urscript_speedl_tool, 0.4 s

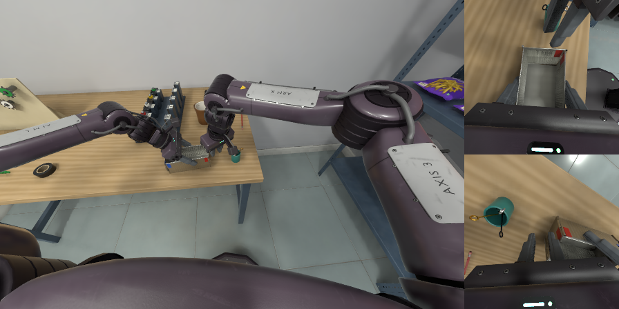R -64 472 397, -15 97 19, -79 -1 -62, 22. L -158 490 392, 61 79 12, 21 0 -98, 70. Base. Head 7 51. Camera 541, 0 78 63, 100 0 0

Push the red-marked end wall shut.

speedl(in_tool([-0.009, 0.019, 0.004, 0.00, 0.00, 0.00]), a=5) # right
rq_move(204) # right
speedl(in_tool([0.001, 0.000, 0.000, 0.00, 0.00, 0.00]), a=5) # left
rq_move(117) # left
set_base([0.000, 0.000, 0.000])
set_head([0.00, 0.00])
